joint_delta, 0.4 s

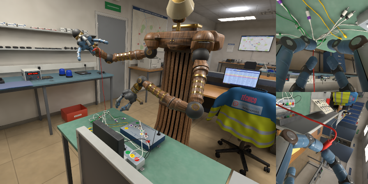R joints 65 76 -57 90 133 -89 -19, 663 -313 615, 3 91 -41, 58 32 75, 4, tips 0 -12 162, 116 0 177, -1 12 163, -116 0 177. L joints 32 46 -94 123 32 -78 -16, 530 -160 185, 33 -48 -81, 26 87 -42, 38, tips 0 29 179, 29 0 179, 0 -29 179, -28 0 179. Torso joints 398. Base. Camera 1219 665 661, -70 -65 -30, -69 72 5

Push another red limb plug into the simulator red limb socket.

R425540569402590449435496t500514488m501477480r500500500 L500500500501500500500499t500500501i500500500m500500500r500500500 B500500500
